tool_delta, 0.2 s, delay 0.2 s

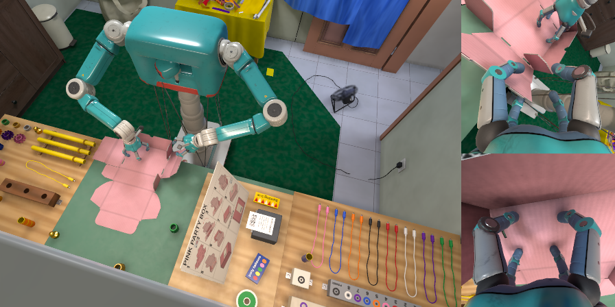R -469 1239 658, 0 100 0, 35 0 -94, 72, tips 0 -47 123, 46 0 123, 0 39 123, -49 0 123. L -228 1122 627, -71 68 16, -67 -73 15, 61, tips 0 36 123, 36 0 123, 0 -38 123, -37 0 123. Base. Camera 1253, 1 88 47, 100 -1 0

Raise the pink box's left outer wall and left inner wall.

R499497510501500500517t500495500i504500501m500512501r500500501 L504558530505497502497t500500500i500500499m500503500r500500499 B500500500
